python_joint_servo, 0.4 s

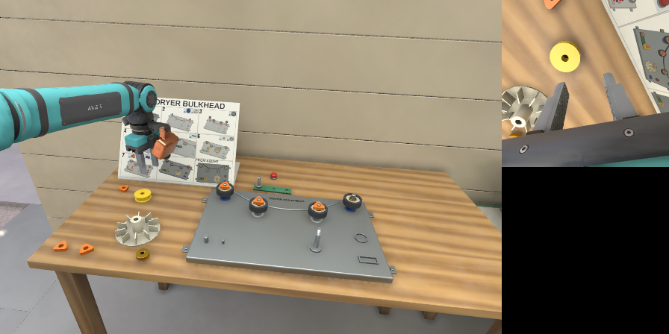R joints -9 -2 103 0 79 98, 628 87 111, 0 -1 -100, 100 1 0, 44. Camera 29 -547 595, 78 36 -50, 44 -90 4
arm.servo_j([-0.155, -0.037, 1.790, -0.006, 1.384, 1.719])
arm.gripper.move(0.044)

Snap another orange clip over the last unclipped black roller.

arm.servo_j([-0.323, -0.027, 1.844, 0.002, 1.319, 1.951])
